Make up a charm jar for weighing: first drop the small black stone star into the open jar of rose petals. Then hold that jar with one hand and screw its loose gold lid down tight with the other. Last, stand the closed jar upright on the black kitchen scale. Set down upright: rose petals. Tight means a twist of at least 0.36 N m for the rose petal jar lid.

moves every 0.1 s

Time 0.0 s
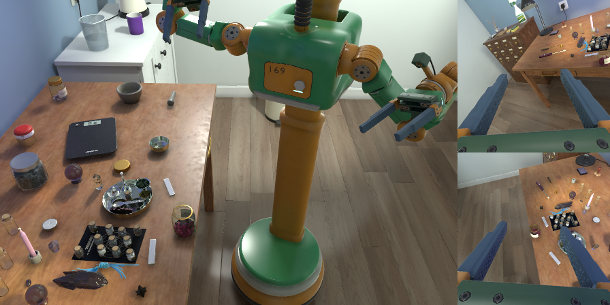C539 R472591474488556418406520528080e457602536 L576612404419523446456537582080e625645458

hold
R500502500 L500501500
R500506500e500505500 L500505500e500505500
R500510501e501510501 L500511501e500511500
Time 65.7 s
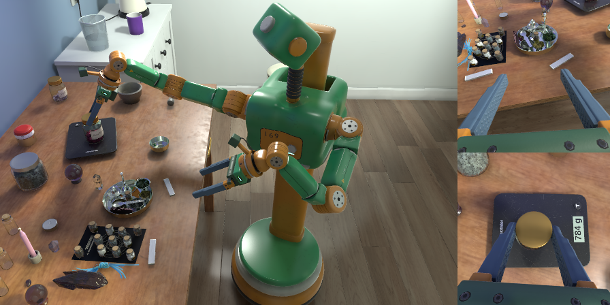C539 R382679517446584490483500599051e456657533 L479676436414550513515500599080e566682425

hold
hold
L500500501
hold
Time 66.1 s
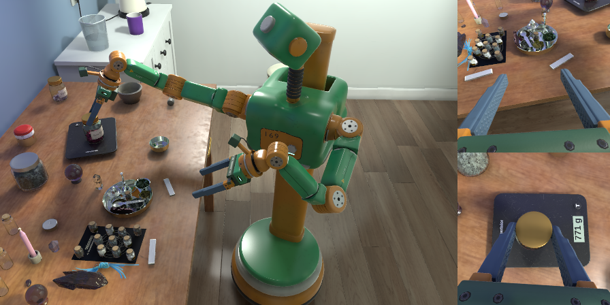C539 R382679517447584490483501599051e456657533 L479676436414550513515500599080e566682425

hold
hold
hold
hold
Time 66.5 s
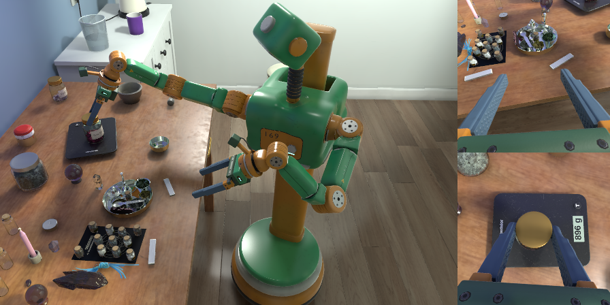C539 R382679517447584490483501599051e456657533 L479676436414550513515500599080e566682425

hold
hold
hold
R500503501
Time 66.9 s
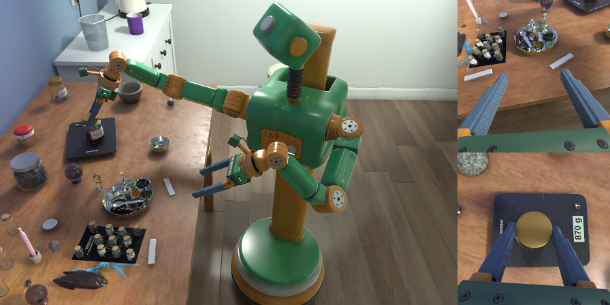C539 R382679517447584490483501599051e456657533 L479676436414550513515500599080e566682425

R500503501501500500529
hold
hold
hold
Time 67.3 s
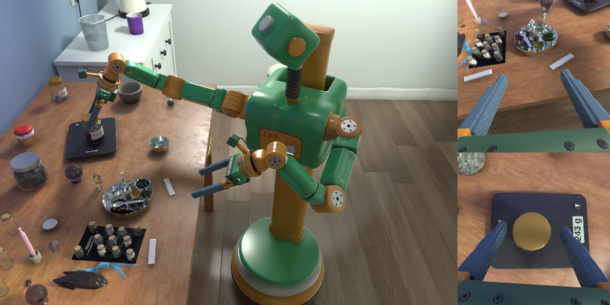C539 R381681518447584491483500599080e456657533 L478676436414550513515500599080e566682425

R503497500
R504493501
R506487501
R509475502
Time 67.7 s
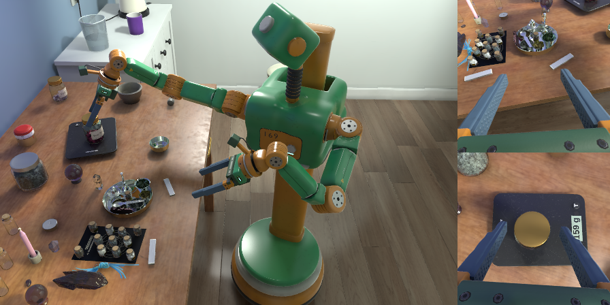C539 R383677518447584491483500599080e455656533 L479676436414550513515500599080e566682425

R512465502
R513463502
R512467501500500500500
R509476501
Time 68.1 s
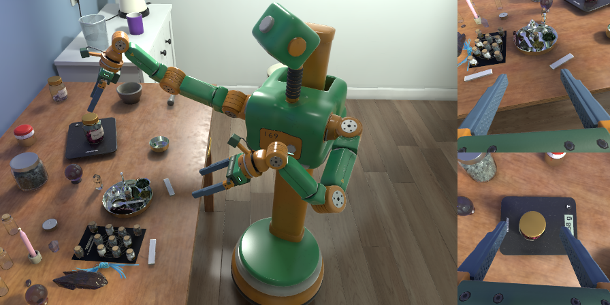C539 R387662518447584490483500599080e456648529 L479676436414550513515500599080e566682425

R506486501
R503493501
hold
hold
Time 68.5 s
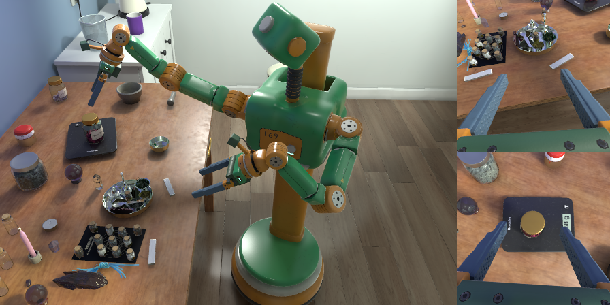C539 R388658519447584491483500599080e456644527 L479676436414550513515500599080e566682425

hold
hold
hold
hold
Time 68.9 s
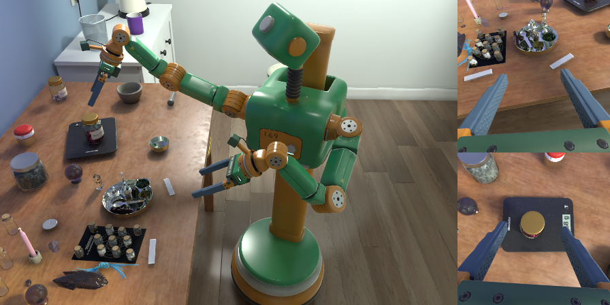C539 R388658519447584491483500599080e456644527 L479676436414550513515500599080e566682425

hold
hold
hold
hold
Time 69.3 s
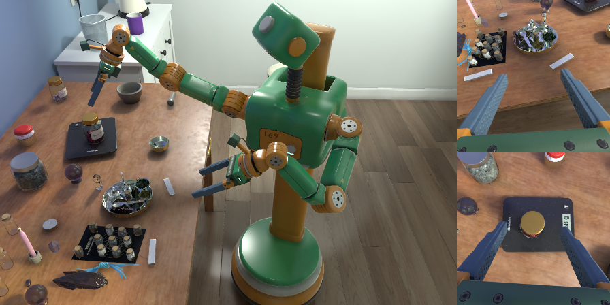C539 R388658519447584491483500599080e456644527 L479676436414550513515500599080e566682425

hold
hold
hold
hold
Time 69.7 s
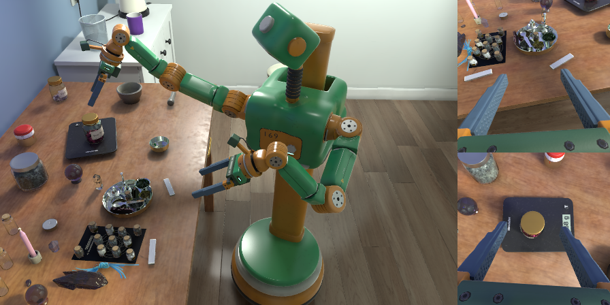C539 R388658519447584491483500599080e456644527 L479676436414550513515500599080e566682425

hold
hold
hold
hold
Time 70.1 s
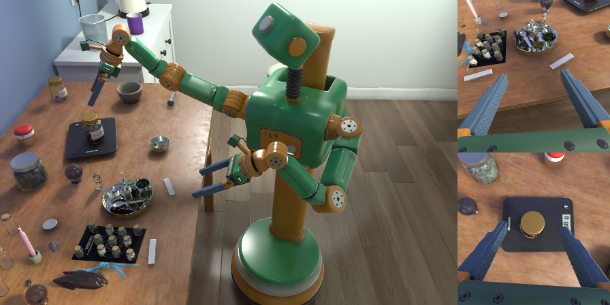C539 R388658519447584491483500599080e456644527 L479676436414550513515500599080e566682425

done
